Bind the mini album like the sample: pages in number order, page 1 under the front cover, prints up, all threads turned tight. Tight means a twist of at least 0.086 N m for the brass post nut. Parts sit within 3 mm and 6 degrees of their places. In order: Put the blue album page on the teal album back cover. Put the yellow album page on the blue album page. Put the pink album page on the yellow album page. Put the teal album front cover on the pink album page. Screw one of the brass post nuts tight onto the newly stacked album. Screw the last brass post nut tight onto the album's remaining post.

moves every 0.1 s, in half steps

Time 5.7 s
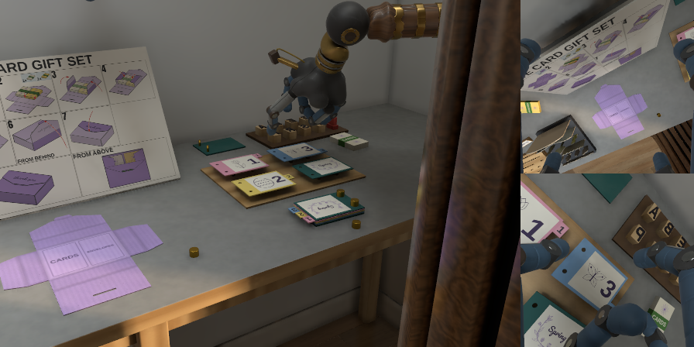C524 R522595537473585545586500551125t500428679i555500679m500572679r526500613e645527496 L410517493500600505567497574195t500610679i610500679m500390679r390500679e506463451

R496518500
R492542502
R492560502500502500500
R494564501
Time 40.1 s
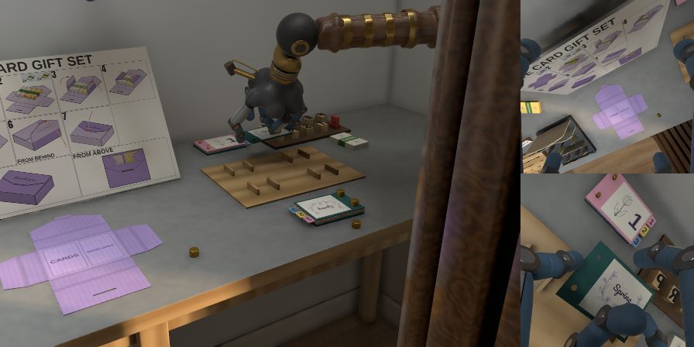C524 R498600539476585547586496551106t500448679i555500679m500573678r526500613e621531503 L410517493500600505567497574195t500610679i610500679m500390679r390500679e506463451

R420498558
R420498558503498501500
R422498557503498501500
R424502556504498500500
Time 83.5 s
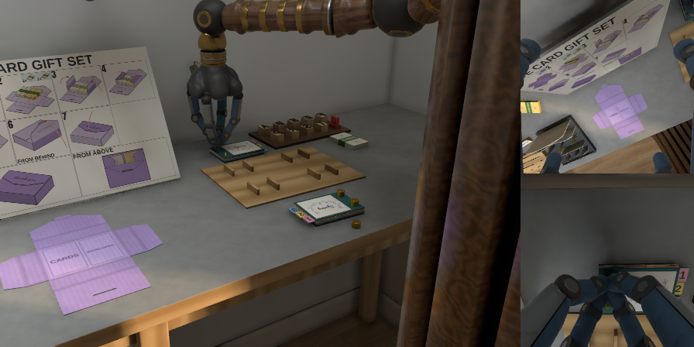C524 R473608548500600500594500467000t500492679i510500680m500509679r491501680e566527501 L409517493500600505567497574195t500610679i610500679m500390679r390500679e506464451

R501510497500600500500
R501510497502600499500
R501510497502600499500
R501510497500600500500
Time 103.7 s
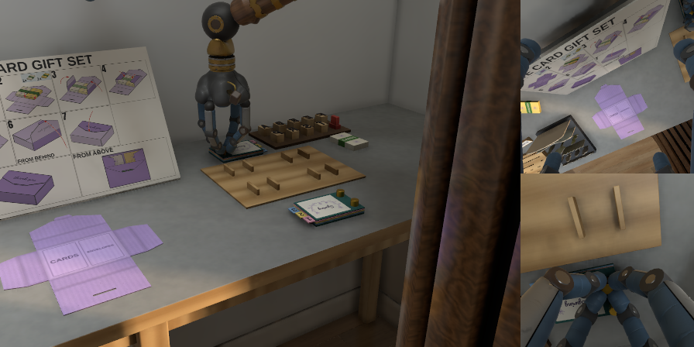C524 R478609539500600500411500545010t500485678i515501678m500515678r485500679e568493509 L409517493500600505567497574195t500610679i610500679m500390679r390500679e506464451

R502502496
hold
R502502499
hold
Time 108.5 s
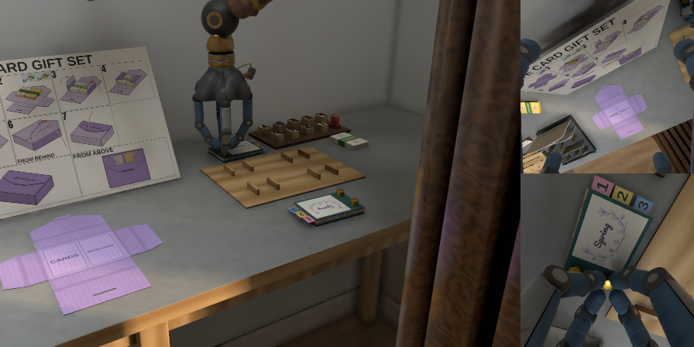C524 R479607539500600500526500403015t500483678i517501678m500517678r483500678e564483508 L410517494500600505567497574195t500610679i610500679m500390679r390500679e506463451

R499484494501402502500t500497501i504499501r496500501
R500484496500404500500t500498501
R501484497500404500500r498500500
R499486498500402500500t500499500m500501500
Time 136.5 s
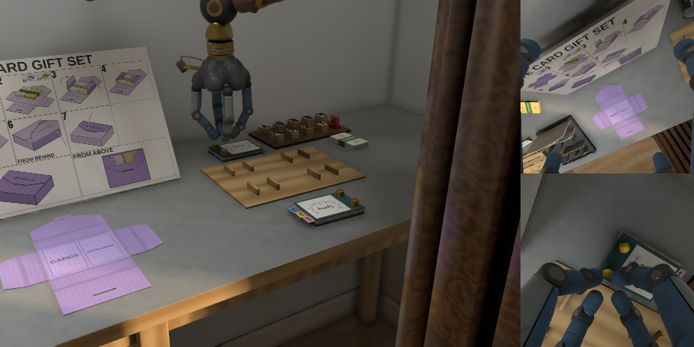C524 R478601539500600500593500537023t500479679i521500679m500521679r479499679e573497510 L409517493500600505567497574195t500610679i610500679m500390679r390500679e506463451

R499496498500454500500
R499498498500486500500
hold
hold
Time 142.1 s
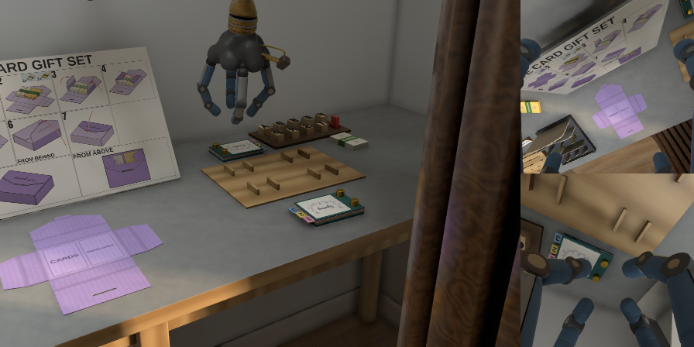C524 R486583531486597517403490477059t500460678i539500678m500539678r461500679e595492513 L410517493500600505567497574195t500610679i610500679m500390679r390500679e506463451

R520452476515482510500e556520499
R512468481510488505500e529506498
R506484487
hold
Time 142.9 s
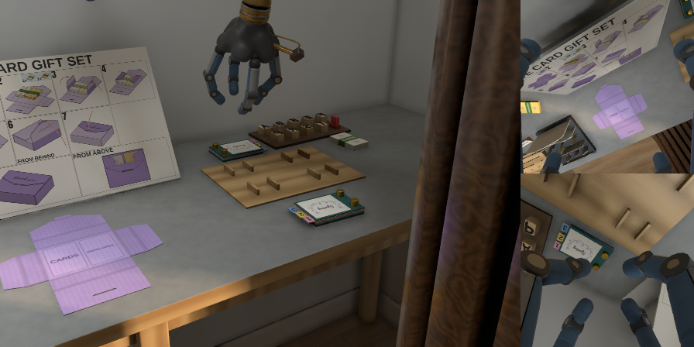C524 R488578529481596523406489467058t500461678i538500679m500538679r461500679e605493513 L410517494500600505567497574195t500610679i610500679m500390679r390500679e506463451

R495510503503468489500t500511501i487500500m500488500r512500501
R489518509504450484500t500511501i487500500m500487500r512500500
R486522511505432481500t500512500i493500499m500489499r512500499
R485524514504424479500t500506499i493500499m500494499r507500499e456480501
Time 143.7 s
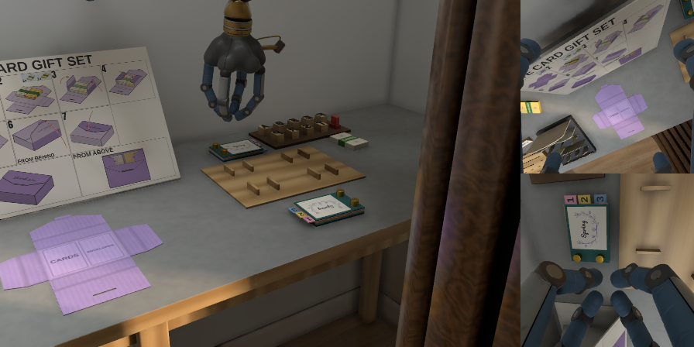C524 R483588534490599511480509402022t500478678i520500678m500520677r479500678e591490513 L409517493500600505567497574195t500610679i610500679m500390679r390500679e506464451

R487526513501424486500t500508496i487500494m500488494r513500494
R487524513499424487500t500500501i499500500m500500501r500500501
R487524513497422488500t500503499i495500498m500495498r504500498
R487524513495422489500t500496503i509500504m500508504r493500504
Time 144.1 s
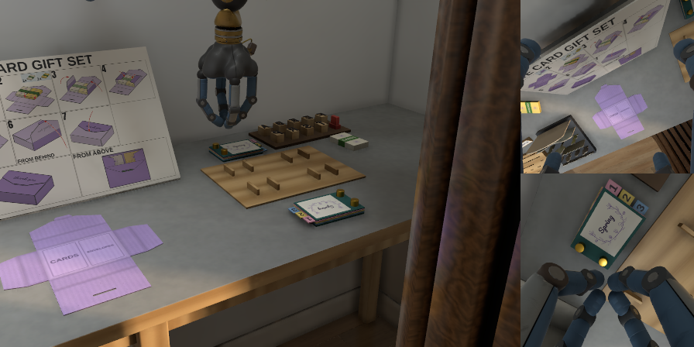C524 R480594538496600504538506408013t500482677i514500675m500515676r484500675e582494512 L409517493500600505567497574195t500610679i610500679m500390679r390500679e506464451

R487526513497424490500m500506503r495500503
R488528512498432492500
R492526507497452495500
R495520503498472497500
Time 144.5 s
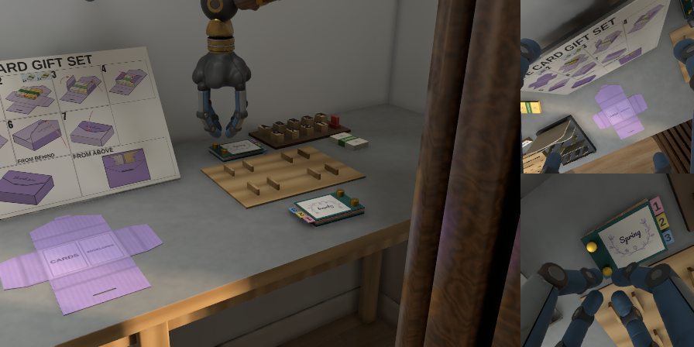C524 R478600540500600500574500433023t500479679i521500678m500521679r479500679e575498510 L409517493500600505567497574195t500610679i610500679m500390679r390500679e506464451

R499510498500488500500
R501502497
hold
hold
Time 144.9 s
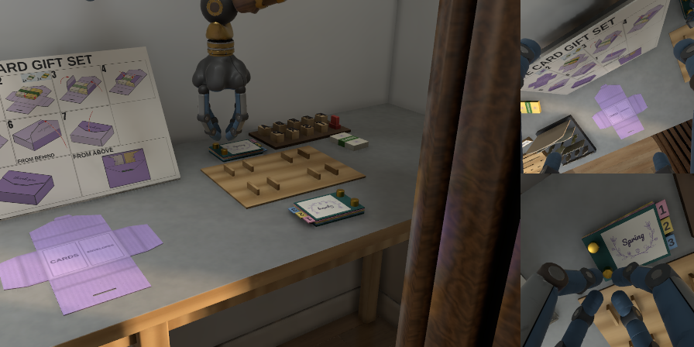C524 R478601540500600500576500435023t500479679i521500679m500521679r479500679e574499510 L410517493500600505567497574195t500610679i610500679m500390679r390500679e506464451

R501510497500462500500t500505500i496500500m500496500r504500500
R501524497500422500500m500495500r505500500
R501526497500408500500t500505500i495500500m500495500r505500500
R501522497502408499500t500505500i495500500m500494500r505500500
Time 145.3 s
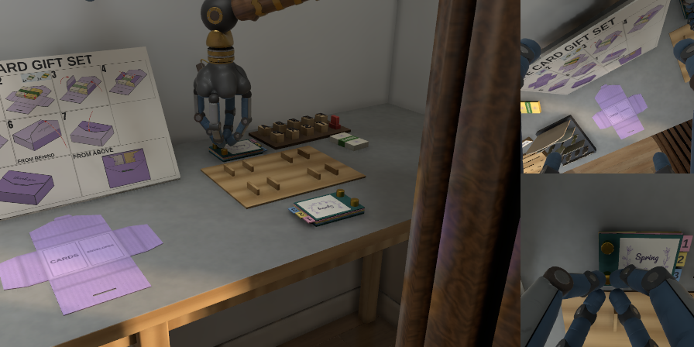C524 R478606540500600500599500484013t500484679i517500679m500517679r484500679e573502510 L409517494500600505567497574195t500610679i610500679m500390679r390500679e506464451

R501518497502430499500t500505500i495500500m500494500r505500500
R500516496500472500500t500505500i495500500m500494500r506500500
R501510497501520502500t500505500i495500500m500494500r506500500
R501506497501562502500t500506499i494500499m500496499r507500499
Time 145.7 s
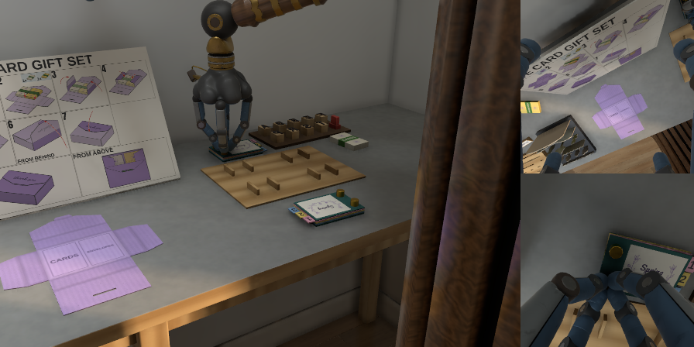C524 R478608540500600500600500493004t500489680i513500680m501512681r488501680e573504509 L410517493500600505567497574195t500610679i610500679m500390679r390500679e506463451

R501508497500588500500i493500499m500498499
R499510498500596500500t500508496i489500494m499488494r511499494
R499510498500598500500
R502512499500598500500t500508496i489500494m499486494r511498494
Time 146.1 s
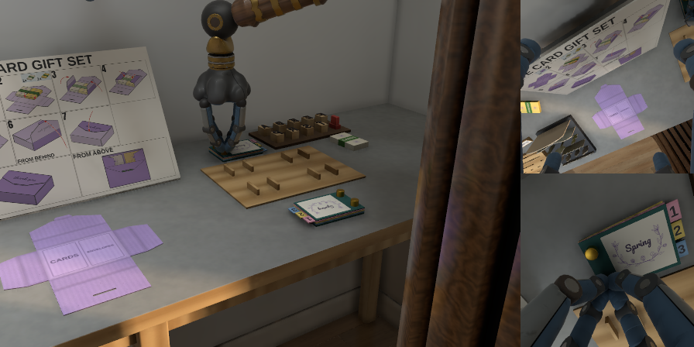C524 R478608540500600500571500430001t500491680i512500680m502512681r490502680e572504509 L410517493500600505567497574195t500610679i610500679m500390679r390500679e506464451

R502514499500598500500t500508496i488500494m498486493r512498494
R502516499500598500500t500508495i487500493m498485492r513498493
R501518497502596499500t500509495i485500492m498484491r514498492
R501520497502596499500t500510494i484500491m497483490r515497491
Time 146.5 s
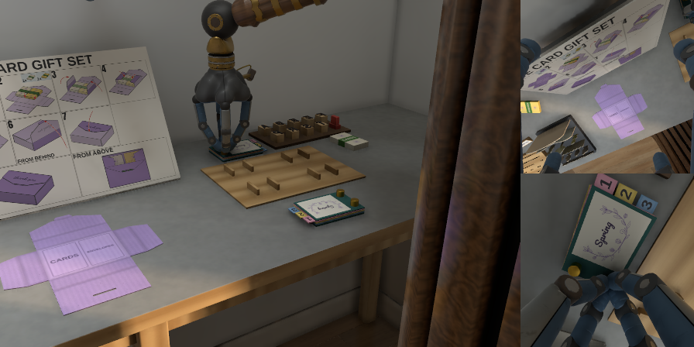C524 R478608540500600501508501400000t500492679i512500680m503511680r490503680e572504509 L410517493500600505567497574195t500610679i610500679m500390679r390500679e506464451

R502520499500598500500i483500490m497482490r516497491
R502520499500598500500t500511494i482500489m497481489r517497490
R502520499499598498500t500512493i481500488m497480488r518497489e489524493
R502520499499598498500i479500488m497479488r519497489
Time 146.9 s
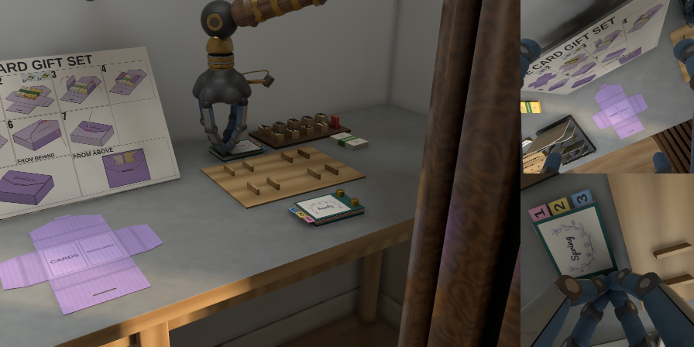C524 R478608540500600500440500420000t500492679i512499680m504510680r491503679e572504509 L410517493500600505567497574195t500610679i610500679m500390679r390500679e505464451

R502520499500598500500t500513492i478501487m497478487r521497487
R503520498500598500500t500514491i477501486m496477486
R503520498500598500500t500515491i476501485m496477485r523497486
R502520496500596500500i475501484m496476484r524497484
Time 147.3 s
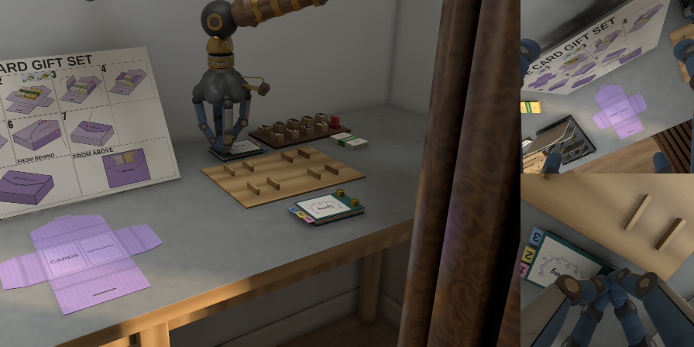C524 R478608540500600500402500480000t500492679i512499680m503509680r491503679e572505509 L410517493500600505567497574195t500610679i610500679m500390679r390500679e505464451

R502520496500566500500t500517490i474501483m496475483r525497484
R502520496i473501483m497474483r526497483
Rt500518489i472501482m497473482r527497482
Rt500519488i471501481m497471481r528497481
Ri470501480m497471480r528497480
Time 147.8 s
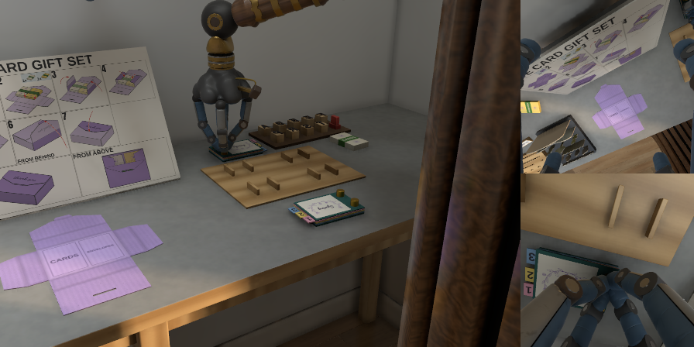C524 R478608540500600500400500499000t500492679i512499680m503509680r491503679e572505509 L410517493500600505567497574195t500610679i610500679m500390679r390500679e506464451

R502506496t500510492i479501486m497480486r519497486
R503486493t500490498i503501495m497505495r494497496
R509454488505496504500t500471502i523501499m497526501r474498499
R515418479511490507500t500474502i527502501m498530501r471499501
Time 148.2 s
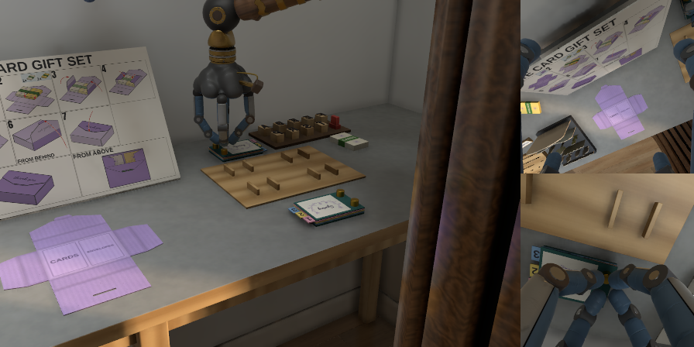C524 R479602539498600503400498497028t500474679i522499677m501522678r478500677e576502510 L409518494500600505567497574195t500610679i610500679m500390679r390500679e506464451

R526408470516484511500t500479501i523501502
R530414461520476514500e583458513
R532424460520474514500e589506507
R529432463519476512500e583530501
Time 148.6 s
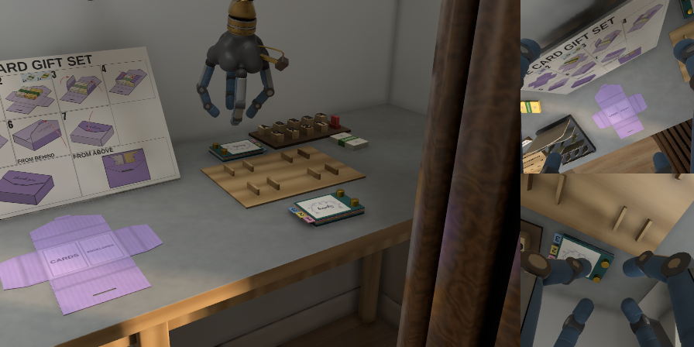C524 R485584532486598516403490479059t500460679i539500678m500539679r461500679e594493513 L410517493500600505567497574195t500610679i610500679m500390679r390500679e506464451

R523448472517480508500e560520499
R515464479513486506500e537506499
R506480487507494503500
hold
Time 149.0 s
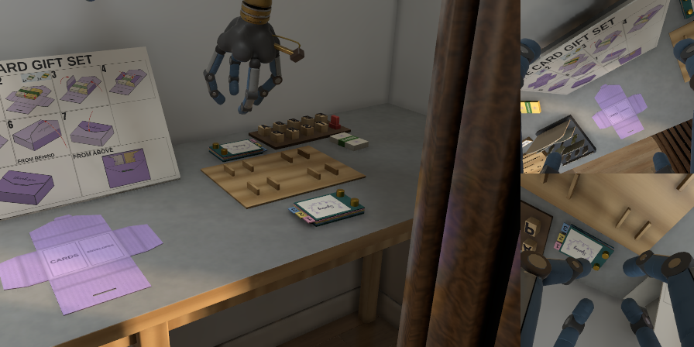C524 R488577529480595523406488470060t500460679i539500678m500539679r461500679e605494513 L410517493500600505567497574195t500610679i610500679m500390679r390500679e506464451

hold
hold
hold
hold
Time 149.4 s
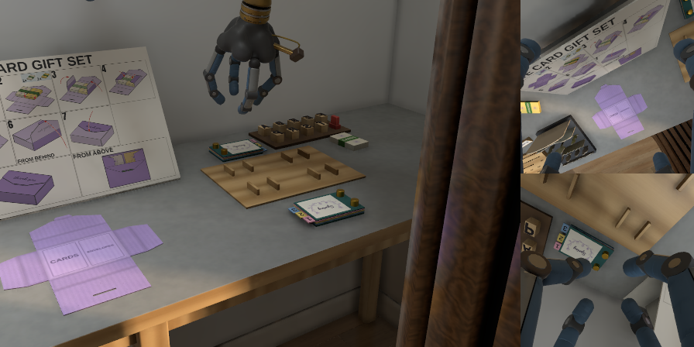C524 R488577529481596522405488470060t500460679i539500678m500539679r461500679e605494513 L410517494500600505567497574195t500610679i610500679m500390679r390500679e506463451

hold
hold
hold
hold
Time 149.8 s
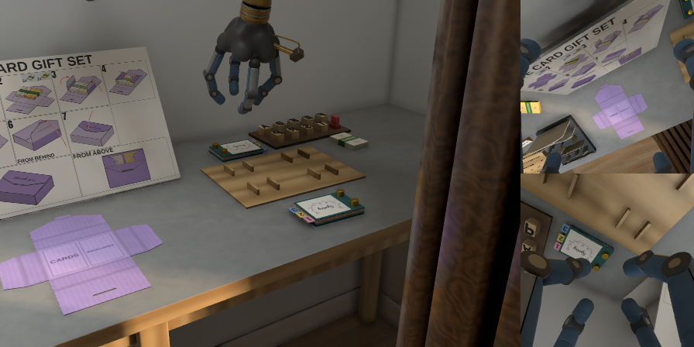C524 R488577529481596522405488470060t500460679i539500678m500539679r461500679e605494513 L410517493500600505567497574195t500610679i610500679m500390679r390500679e506463451

hold
hold
hold
hold
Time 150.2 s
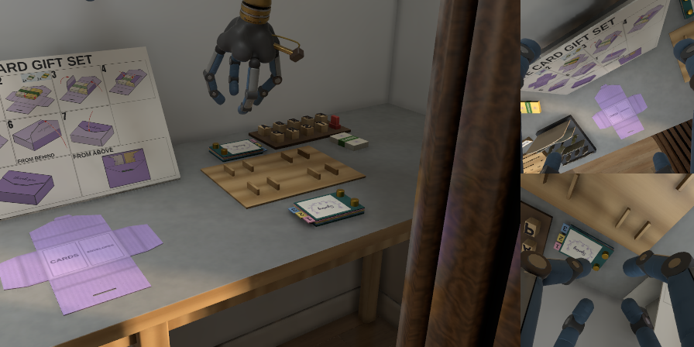C524 R488577529481596522405488470060t500460679i539500678m500539679r461500679e605494513 L410517493500600505567497574195t500610679i610500679m500390679r390500679e506463451

done
